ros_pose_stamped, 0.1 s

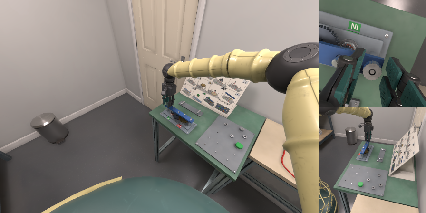R 635 395 93, 0 0 -100, 13 99 0, 33. Camera 115 52 641, 57 45 -69, 63 -78 0
pose: {position: {x: 0.6346, y: 0.3953, z: 0.0933}, orientation: {x: 0.063, y: 0.998, z: 0.002, w: 0.002}}
gripper: {position: 0.0333}

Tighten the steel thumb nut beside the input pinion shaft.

pose: {position: {x: 0.6355, y: 0.3944, z: 0.0931}, orientation: {x: -0.159, y: 0.987, z: 0.002, w: 0.001}}
